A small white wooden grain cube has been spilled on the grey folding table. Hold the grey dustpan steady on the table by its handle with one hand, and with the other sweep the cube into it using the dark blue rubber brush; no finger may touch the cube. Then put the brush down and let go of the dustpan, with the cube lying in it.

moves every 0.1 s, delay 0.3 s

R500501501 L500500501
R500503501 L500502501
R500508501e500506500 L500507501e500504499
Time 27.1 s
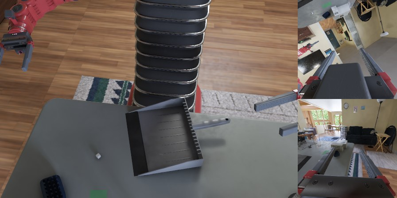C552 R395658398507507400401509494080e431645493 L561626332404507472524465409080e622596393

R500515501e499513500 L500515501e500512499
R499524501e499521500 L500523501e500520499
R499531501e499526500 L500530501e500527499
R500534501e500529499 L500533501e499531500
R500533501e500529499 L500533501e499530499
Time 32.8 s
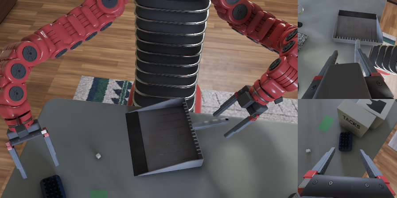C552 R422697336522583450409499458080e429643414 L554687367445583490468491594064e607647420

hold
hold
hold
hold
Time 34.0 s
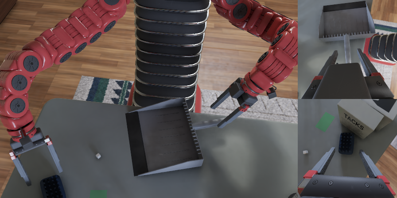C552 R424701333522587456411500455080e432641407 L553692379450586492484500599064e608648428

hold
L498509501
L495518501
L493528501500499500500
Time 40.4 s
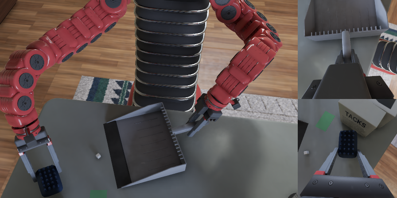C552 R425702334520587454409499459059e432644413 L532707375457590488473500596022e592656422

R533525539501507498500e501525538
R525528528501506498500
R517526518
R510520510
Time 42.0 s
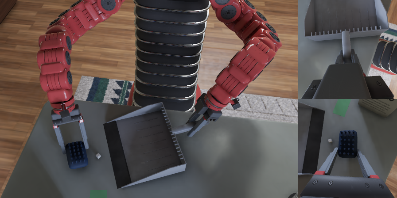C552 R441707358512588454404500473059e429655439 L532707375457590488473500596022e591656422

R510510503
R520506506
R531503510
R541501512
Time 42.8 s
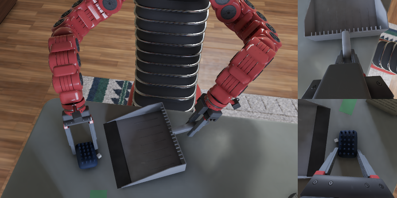C552 R450711360512588454404499473059e432657441 L532707375457590488473500596022e591656422

R562495517
R554498515
R542498512
R525493508
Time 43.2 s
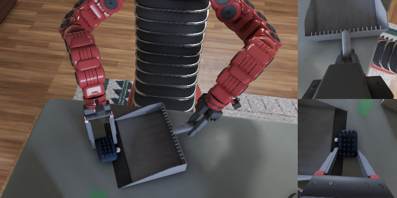C552 R466710365512588454404499473059e438658442 L533707375457590488473500596022e592656422

R510486504
R494476499
R484471496
R484476496
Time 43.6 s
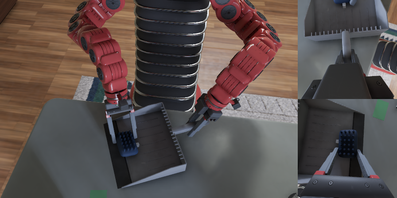C552 R480709369512588454404499473059e445659441 L532707375457590488473500596022e591656422

R489485497
hold
hold
hold
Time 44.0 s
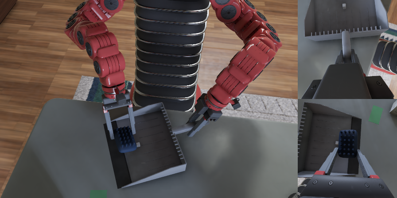C552 R478701368512588454404499473059e442655439 L532707375457590488473500596022e591656422

hold
hold
R489497496
R477494491499499500500
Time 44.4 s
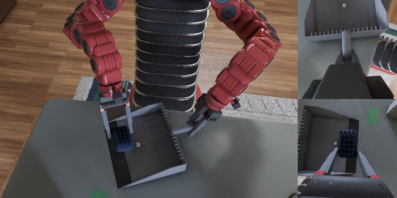C552 R477699368512588454404500473059e442655438 L532707375457590488473500596022e591656422

R462491483499498500500
R451490476499496500500
R444490470499495500500
R440492466499494500500
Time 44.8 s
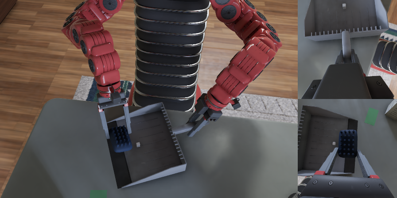C552 R474699367512588454404500473059e440654438 L532707375457590488473500596022e591656422

R440494464498494500500
R439496462498494500500
R439502461498495500500
R440507460498494501500
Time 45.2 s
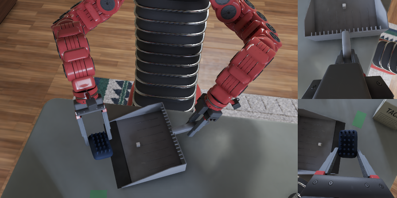C552 R461696360515588455405500469059e433650435 L532707375457590488473500596022e591656422

R445515461498494501500
R451523463498494501500e506493452
R464532469499495501500e508497455
R476537475
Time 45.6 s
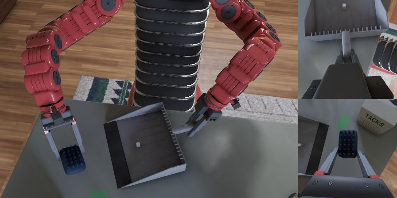C552 R439696346520587455408501462059e429647426 L532707375457590488473500596022e591656422

R489535483500497502500 L500500501
R496529490500498502521
R500520495
L500500501
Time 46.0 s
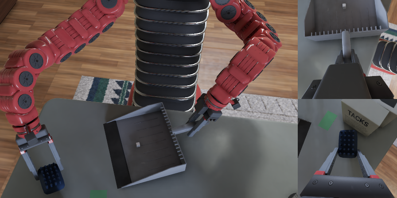C552 R425704335523586455410501457059e431646412 L532707375457590488473500596022e592656422

hold
hold
hold
hold
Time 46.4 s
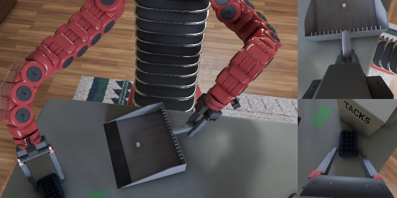C552 R424711332523587455411500455074e433646406 L532707375457590488473500596022e592656422

hold
hold
hold
R499501501
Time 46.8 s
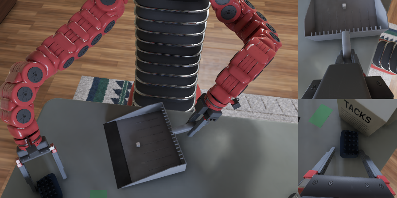C552 R424711332522587455411500455080e433647406 L532707375457590488473500596022e591656422

hold
R499501502500500500500
hold
hold
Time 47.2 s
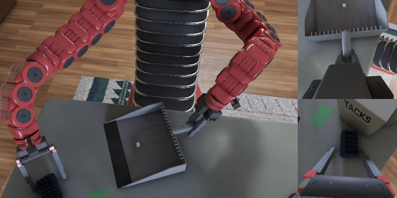C552 R424711332522587455411500455080e433647406 L532707375457590488473500596022e591656422

hold
R499491502 L500500501500500501538
R499480503
R499465504
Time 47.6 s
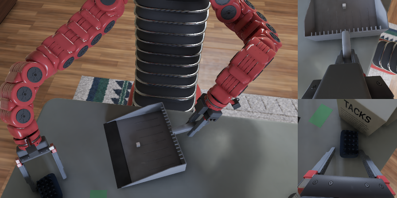C552 R424711332522587455411500455080e433647407 L532707375457590488473500596022e592656422

R499455505 L501499501
R497449505 L501491501
R497449507 L502480501
R498453506 L503466501e508478489
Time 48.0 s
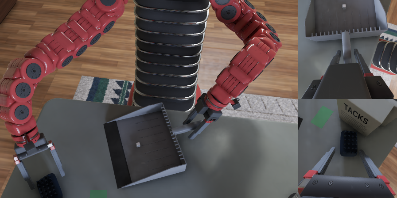C552 R424707333522587455411500455080e432645408 L532707375457589488473500596050e592656422

R498462506 L505456502e512469487
R499474504 L506450502e514462485
R499485502 L507450503e513464484
L507456503e511469485
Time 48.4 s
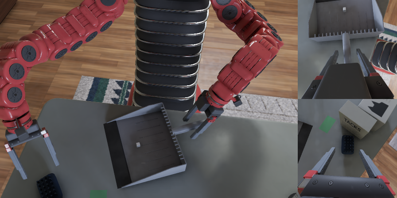C552 R423692335522587455410499456080e429639410 L532702376456589488473500596060e593654421

L506463502e510472487
L504475502
hold
hold
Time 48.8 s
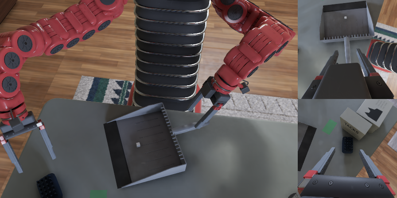C552 R422685336522587455411500455080e428635411 L534687376457589488473500596060e597643417

hold
hold
hold
hold
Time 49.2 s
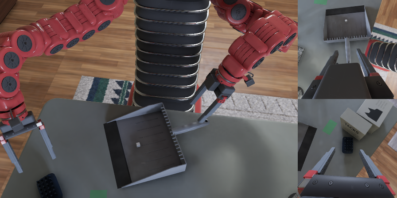C552 R422685336522587455411500455080e428635411 L535681376457589488473500596060e599639416

hold
hold
hold
hold
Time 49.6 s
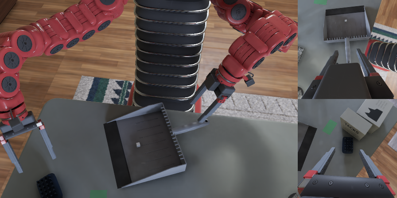C552 R422685336522587455411500455080e428635411 L535681376456589488473500596060e599639416

hold
hold
hold
hold
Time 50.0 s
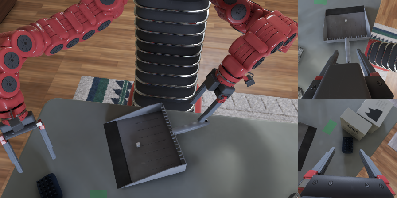C552 R422685336522587455411500455080e428635411 L535681376456589488473500596060e599639416

hold
hold
hold
hold
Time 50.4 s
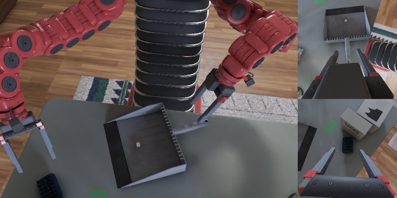C552 R422685336522587455411500455080e428635411 L535681376456589488473500596060e599639416

hold
hold
hold
hold
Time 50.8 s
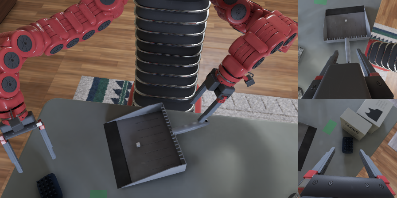C552 R422685336522587455411500455080e428635411 L535681376456589488473500596060e599639416

done
